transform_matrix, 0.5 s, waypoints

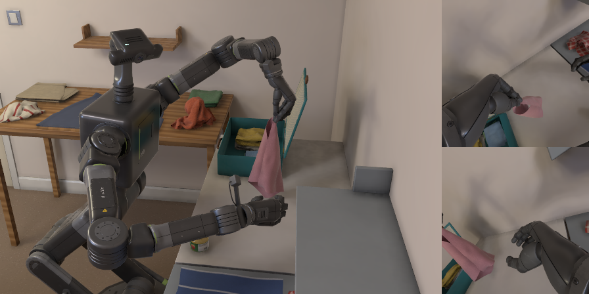R 518 -134 192, -7 95 -31, 100 8 1, 32, tips 15 23 124, 21 70 125, 4 70 125, -13 71 121, -28 73 109. L 504 97 358, -29 -13 -95, -95 -6 30, 0, tips 13 -48 124, 22 -51 126, 4 -52 128, -12 -47 122, -27 -49 109. Base. Camera 644 -1337 951, -20 88 -44, 98 22 0
right matrix: -0.029 0.997 -0.070 0.518 0.307 0.076 0.949 -0.134 0.951 0.006 -0.308 0.192; gripper: 0.032; thumb: 0.015 0.023 0.124; index: 0.021 0.070 0.125; middle: 0.004 0.070 0.125; ring: -0.013 0.071 0.121; little: -0.028 0.073 0.109
left matrix: 0.095 -0.951 -0.294 0.504 -0.990 -0.058 -0.132 0.097 0.109 0.304 -0.947 0.358; gripper: 0.000; thumb: 0.013 -0.048 0.124; index: 0.022 -0.051 0.126; middle: 0.004 -0.052 0.128; ring: -0.012 -0.047 0.122; little: -0.027 -0.049 0.109
base: 0.000 0.000 0.000

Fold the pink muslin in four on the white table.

right matrix: -0.029 0.997 -0.070 0.518 0.307 0.076 0.949 -0.133 0.951 0.006 -0.308 0.193
left matrix: 0.340 -0.913 -0.228 0.505 -0.910 -0.257 -0.325 0.093 0.238 0.318 -0.918 0.369; thumb: 0.020 -0.087 0.101; index: 0.018 -0.027 0.114; middle: 0.006 -0.035 0.119; little: -0.027 -0.050 0.109
